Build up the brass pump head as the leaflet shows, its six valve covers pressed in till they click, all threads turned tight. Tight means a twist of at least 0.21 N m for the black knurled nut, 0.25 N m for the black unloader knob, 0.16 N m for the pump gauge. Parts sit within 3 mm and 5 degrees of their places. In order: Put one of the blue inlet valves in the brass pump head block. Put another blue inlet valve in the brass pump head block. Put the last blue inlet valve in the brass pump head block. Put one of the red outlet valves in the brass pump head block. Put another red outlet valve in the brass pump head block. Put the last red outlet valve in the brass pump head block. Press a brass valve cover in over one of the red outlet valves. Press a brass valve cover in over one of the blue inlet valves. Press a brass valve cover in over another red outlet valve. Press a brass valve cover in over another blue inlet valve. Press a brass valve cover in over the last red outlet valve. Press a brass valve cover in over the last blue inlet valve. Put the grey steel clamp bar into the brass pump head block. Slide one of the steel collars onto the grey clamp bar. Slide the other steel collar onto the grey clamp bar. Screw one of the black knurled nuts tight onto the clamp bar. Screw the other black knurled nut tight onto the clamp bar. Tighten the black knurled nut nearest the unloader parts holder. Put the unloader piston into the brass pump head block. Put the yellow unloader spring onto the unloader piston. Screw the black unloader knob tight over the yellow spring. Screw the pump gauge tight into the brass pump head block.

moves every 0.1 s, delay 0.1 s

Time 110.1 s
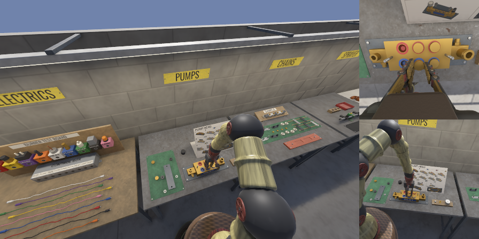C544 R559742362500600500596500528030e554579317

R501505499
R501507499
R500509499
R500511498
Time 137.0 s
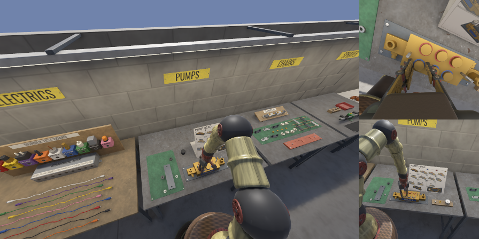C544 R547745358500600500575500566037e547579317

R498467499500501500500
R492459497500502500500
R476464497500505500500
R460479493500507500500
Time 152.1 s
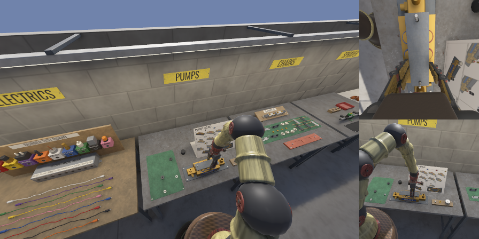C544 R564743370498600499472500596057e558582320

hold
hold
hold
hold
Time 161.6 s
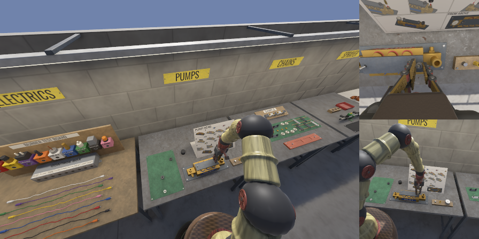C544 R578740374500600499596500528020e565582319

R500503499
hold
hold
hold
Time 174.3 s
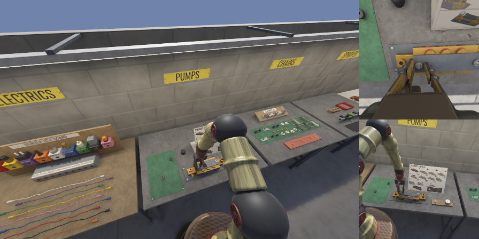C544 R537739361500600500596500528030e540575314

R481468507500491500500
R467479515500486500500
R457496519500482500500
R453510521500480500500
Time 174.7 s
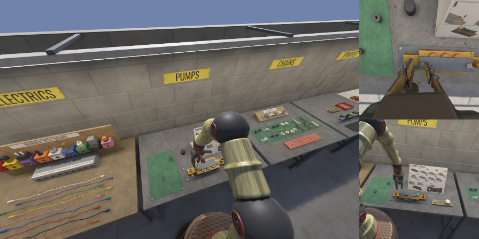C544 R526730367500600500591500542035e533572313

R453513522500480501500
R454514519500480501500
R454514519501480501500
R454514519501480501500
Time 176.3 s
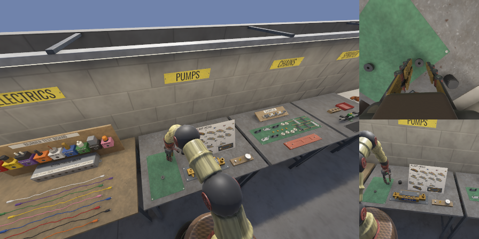C544 R479753388500600500540500592042e507602326

hold
R501504499
R501509499
R501512499
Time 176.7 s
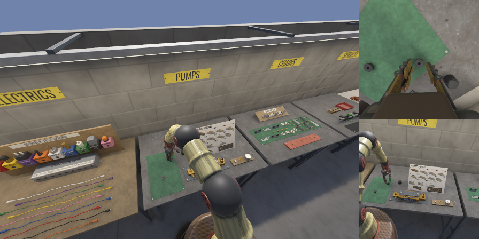C544 R480754388500600500540500592042e507603327

R500510500
R501509498
R501505498
R501501499
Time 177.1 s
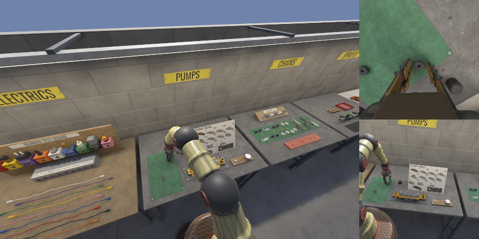C544 R480759388500600500540500592042e506607328

hold
R501498499500500500460
R501498499500500500460
R501498499500500500460
hold
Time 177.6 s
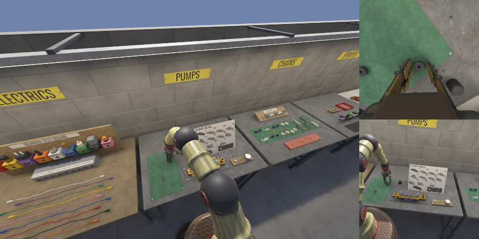C544 R479759388500600500540500592042e506607328

hold
R501498499500500500460
hold
hold
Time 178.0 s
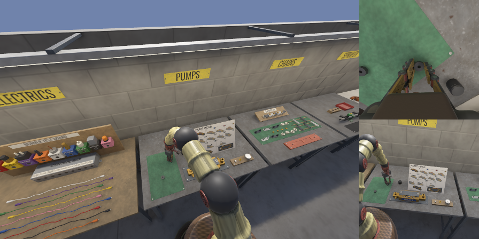C544 R480759388500600500540500592028e506607328

hold
hold
hold
hold
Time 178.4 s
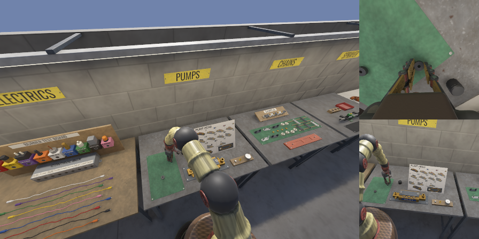C544 R480759388500600500540500592027e506607328

R508495498501498500500
R518492496501496500500
R534486494500492501500
R547482493499489500500
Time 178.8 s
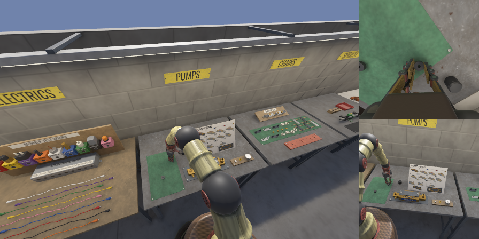C544 R486757386500600500535500594027e511603327

R555479492499487500500
R556480492500486500500
R555480492500486499500
R555480492500486499500
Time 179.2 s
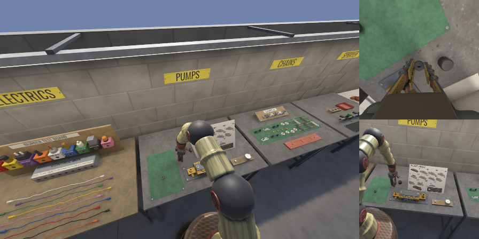C544 R507750384499600500516500599027e523593326

R555480492499486499500
R556480491499486499500
R556479492500486499500
R556479492500486499500
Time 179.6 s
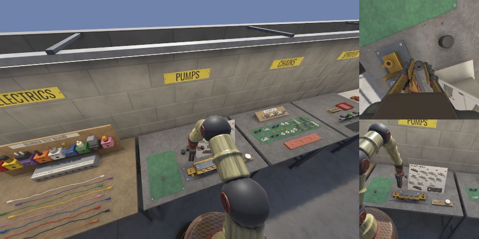C544 R529742380499600500497500600027e536585323

R556479492500486499500
R556479492499486499500
R556480492499487499500
R556480492500487500500
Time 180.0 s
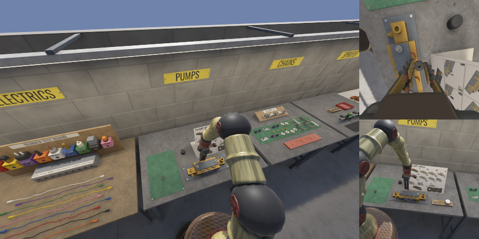C544 R551734378500600500478500597027e549578319

R556480492500486500500
R555481492500486499500
R549491493499488499500
R540502495500491499500
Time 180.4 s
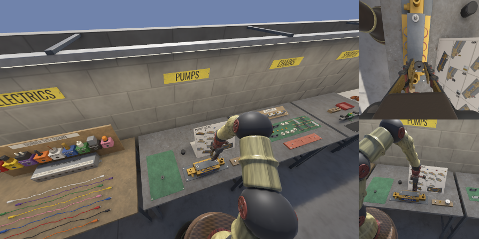C544 R572728375499600500460500592027e561574315

R523510497500495499500
R508511499
R499507499
hold
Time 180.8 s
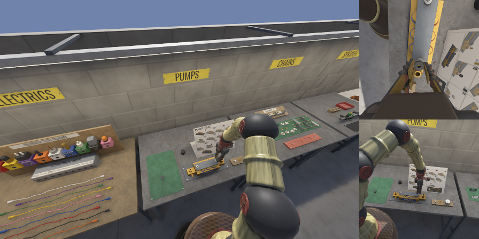C544 R578733374500600499456500590027e564577316

hold
hold
hold
R500499500
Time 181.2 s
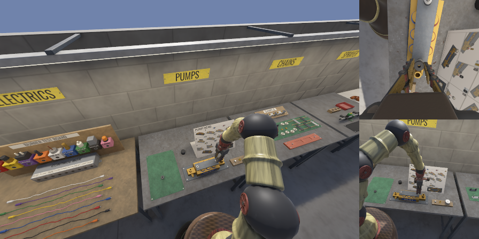C544 R578733374500600500456500590027e564577316

R500500500
R499502499
R499503499
R500503499
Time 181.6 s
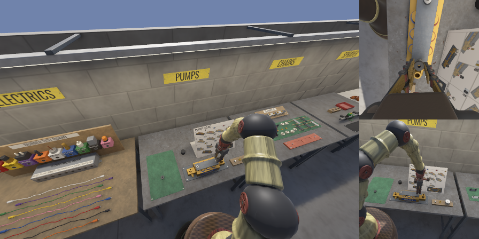C544 R578734374500600500456500590027e564578316

R500503499
R500504498
R500504499
R501504499
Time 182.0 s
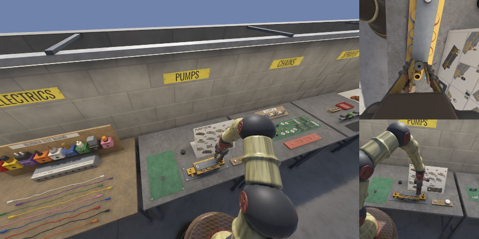C544 R578736374500600500456500590027e564579317

R500503499
R500502499
hold
hold
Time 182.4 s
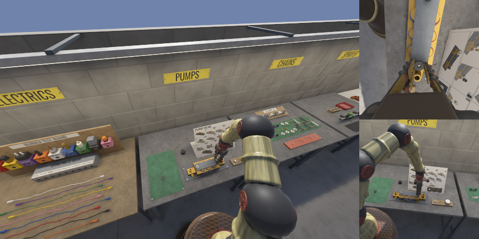C544 R578738374500600500456500590027e565580318

R501499498500523500500
R501499498500547500500
R501499498500560500500
R501499497500560500500
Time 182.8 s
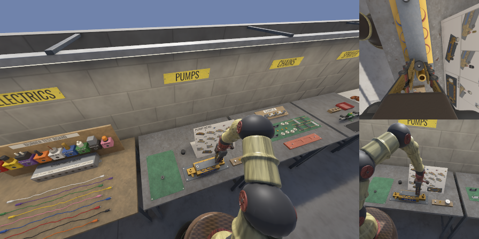C544 R578738374500600500506500600026e565580318

R500499497500560500500
R500499497500560500500
R500499497500561500500
R500499498500561500500
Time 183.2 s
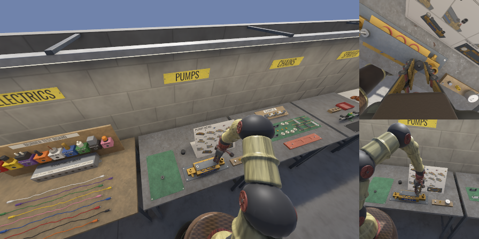C544 R578738373500600500579500562026e565580318

R500499498500561500500
R500499498500560500500
R500499498500560500500
R500499498500560500500
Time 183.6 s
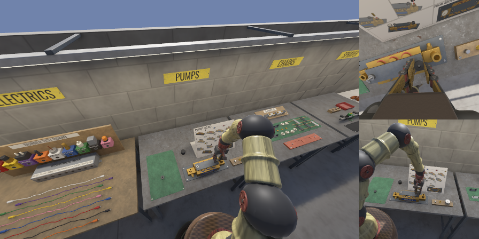C544 R578738373500600500598500482026e565580318

R500499498500561500500
R500499498500561500500
R500499499500561500500
R500499499500560500500
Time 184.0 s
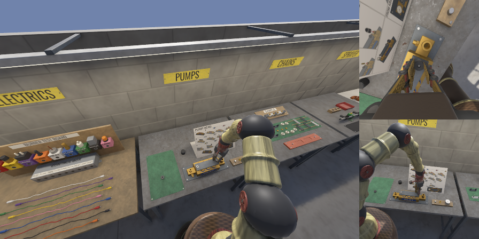C544 R577738373499600500551500414026e565580318

R500499499500560500500
R500499499500560500500
R500499499499561500500
R500499499500561500500
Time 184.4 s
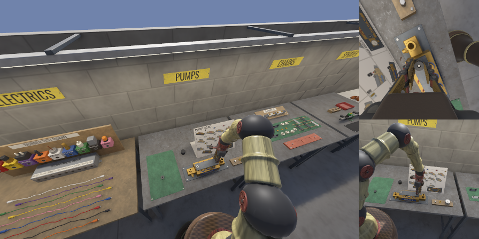C544 R577738374500600500469500405026e564580318

R501499499500561500500
R501499499499560500500
R501499499500560500500
R501500499500557500511
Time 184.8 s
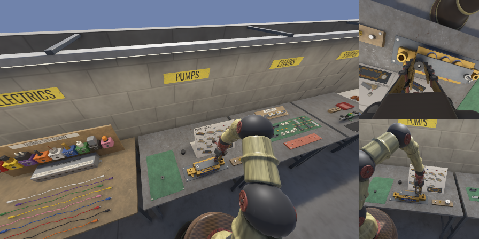C544 R577738374500600500409500460026e564580318

R501500499500538500500
hold
hold
hold
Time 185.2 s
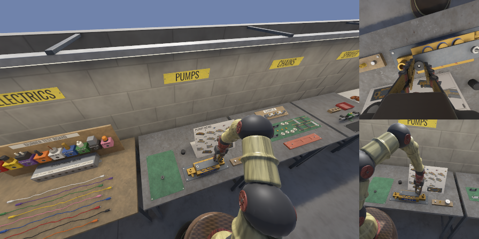C544 R578738374500600500400500492029e564581318

hold
R500497499500500500500
hold
hold
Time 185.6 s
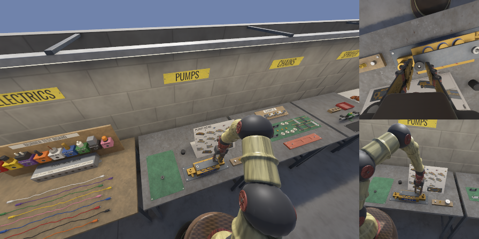C544 R577738374500600500400500492038e564581318

hold
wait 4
R499499499
hold
hold
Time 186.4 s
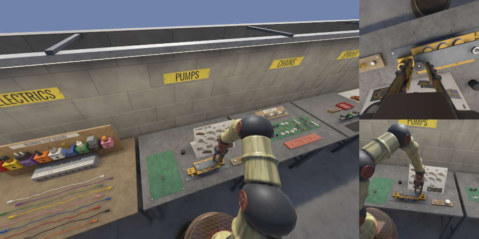C544 R577738374500600500400500492038e564581318

hold
R501498499500476500500
R501498499500451500500
R500498499500438500500
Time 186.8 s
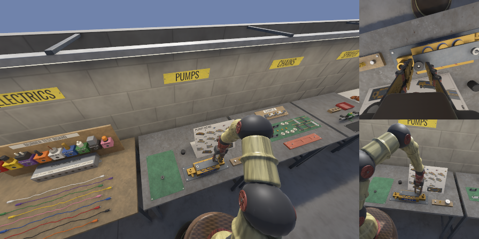C544 R577738374500600500404500471038e564581318

R500498499500438500500
R500498499500438500500
R500498499500438500500
R500498498500437500500
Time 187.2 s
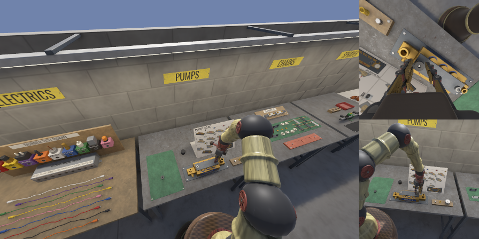C544 R577738374500600500460500408038e564581318

R500498498500437500500
R501498499500438501500
R501498499499438500500
R500498499500438500500
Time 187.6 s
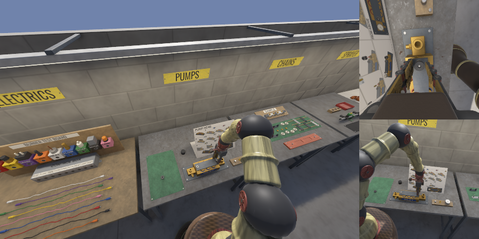C544 R577738374500600500545500411038e564580318

R499498499500437500500
R500498499500438500500
R501498499500438500500
R500499499500438500500
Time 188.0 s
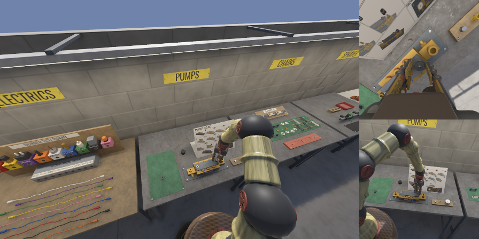C544 R577738374500600500597500477038e564580318

R500499498500437500500
R500498498500437500500
R500498499500438500500
R500498499500438500500
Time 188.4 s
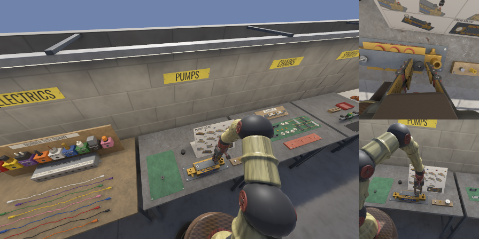C544 R577738374500600500580500561038e564580318

R500498499500438500500
R500498499500438500500
R500498499500441500463
R500498499500461500500
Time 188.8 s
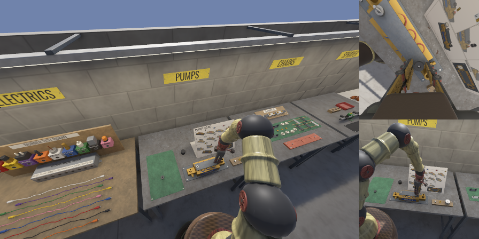C544 R577738374500600500505500600038e564580318

hold
hold
hold
hold
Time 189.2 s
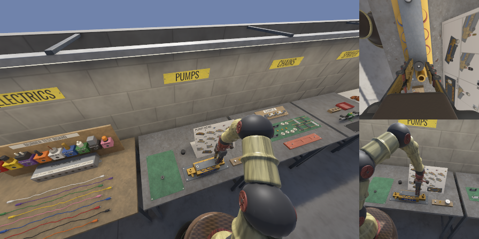C544 R577737374500600500482500598030e564580318

R500499499
hold
hold
hold
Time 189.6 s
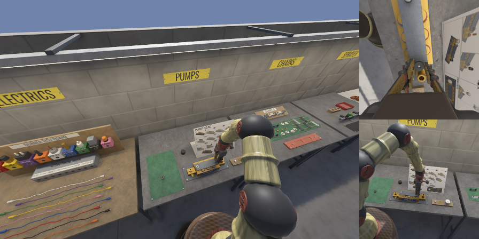C544 R577738374500600500482500598027e564580318

R500498499500504500500
R500498499500524500500
R500498499500546500500
R500498499500559500500
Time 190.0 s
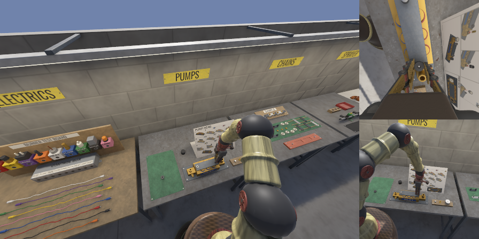C544 R577738374500600499503501600027e564580318

R500499499500562500500
R500499499500563500500
R500499499500563500500
R500499498500562500500
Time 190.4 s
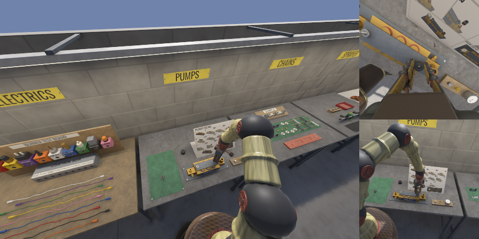C544 R577738374500600499578501562027e564580318

R500499498500562500500
R500499498500562500500
R500499498500563500500
R500499498500563500500
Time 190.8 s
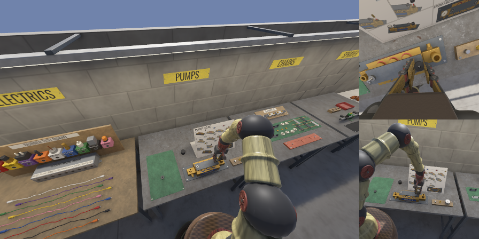C544 R577738374500600500598500480027e564580318

R499499498500562500500
R499499498500562500500
R499499498500562500500
R499499499500563500500
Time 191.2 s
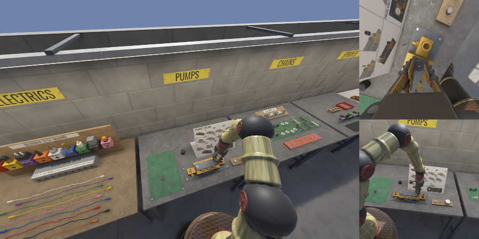C544 R577738374500600500547500412027e564580318

R499499499500563500500
R499499499500563500500
R499499499500562500500
R499499499500562500500
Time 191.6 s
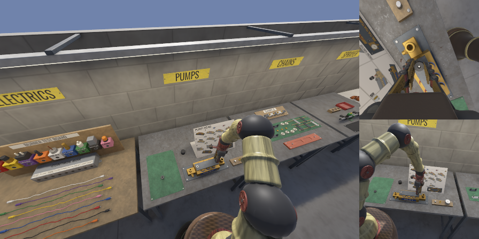C544 R577738374500600500462500407027e564580318

R499499499500562500500
R499499499500562500500
R499499500500559500510
R499499500500539500500
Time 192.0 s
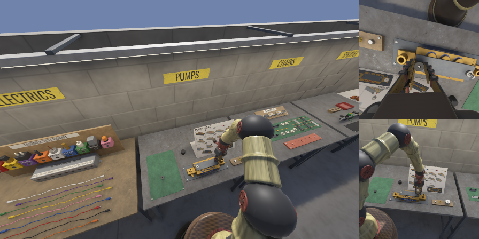C544 R577738374500600500405500469027e564580318

hold
hold
hold
hold
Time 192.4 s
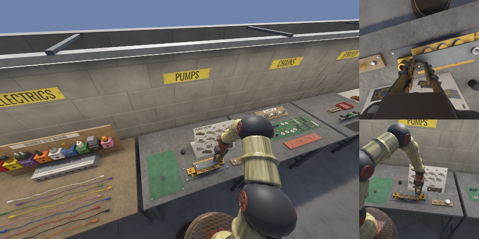C544 R577738374500600500400500492031e564581318

hold
R501497498500500500500
hold
R500498499
